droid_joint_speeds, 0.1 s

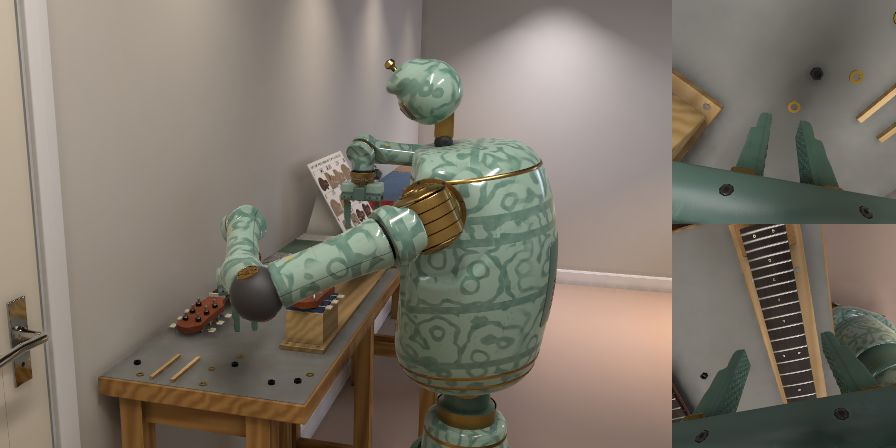R joints 113 96 -99 119 -128 118 -106, 339 -470 163, 0 0 -100, -100 1 0, 70. L joints 71 29 -70 105 115 -128 -127, 454 116 70, 0 0 -100, 89 46 0, 25. Torso joints 326. Base. Camera -90 1447 606, 25 -94 -22, -97 -26 1

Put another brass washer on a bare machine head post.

[0.00, 0.01, 0.01, 0.01, 0.00, 0.01, 0.00, 0.37, -0.23, 0.07, 0.05, -0.06, -0.34, 0.21, -0.03, 0.77, -0.001, 0.000, 0.000, 0.00]
